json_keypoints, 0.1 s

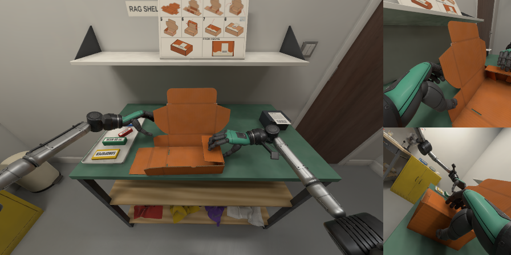R 500 -113 889, 0 62 -78, 0 78 62, 68, tips 15 4 124, 21 89 126, 3 86 125, -13 89 122, -28 91 108. L 603 178 940, 1 -69 -72, -80 43 -42, 55, tips 15 -12 124, 21 -82 125, 4 -82 125, -13 -82 121, -27 -84 109. Base. Head 0 33. Camera 138 0 1320, 77 0 -63, 0 -100 0
{"right": {"points": [501.0, -187.8, 982.7, 500.2, -147.4, 861.4, 500.6, -78.5, 916.4], "thumb": [14.6, 4.2, 124.5], "index": [21.1, 89.0, 125.5], "middle": [3.4, 85.6, 125.4], "ring": [-12.5, 89.2, 122.1], "little": [-27.5, 91.5, 108.4]}, "left": {"points": [602.1, 260.5, 1026.9, 572.9, 193.8, 924.3, 632.9, 161.3, 956.0], "thumb": [15.0, -11.8, 124.3], "index": [20.6, -82.1, 125.1], "middle": [4.1, -82.1, 125.0], "ring": [-12.8, -82.2, 121.4], "little": [-27.4, -84.0, 109.0]}, "base": [0.0, 0.0, 0.000], "head": [0.000, 0.574]}

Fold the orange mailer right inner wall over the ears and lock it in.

{"right": {"points": [501.6, -188.8, 981.2, 500.6, -148.4, 860.1, 501.1, -80.2, 914.1], "thumb": [14.7, 4.3, 124.5], "index": [21.1, 88.9, 125.6], "middle": [4.4, 84.6, 125.4], "ring": [-12.6, 89.4, 122.1], "little": [-28.4, 91.4, 108.2]}, "left": {"points": [585.8, 259.7, 1029.3, 556.0, 192.9, 926.9, 616.1, 160.2, 958.6], "thumb": [15.1, -11.6, 124.3], "index": [20.5, -82.2, 124.8], "middle": [4.1, -81.4, 124.8], "ring": [-13.0, -82.1, 121.3], "little": [-27.5, -83.8, 109.1]}, "base": [0.0, 0.1, 0.000]}
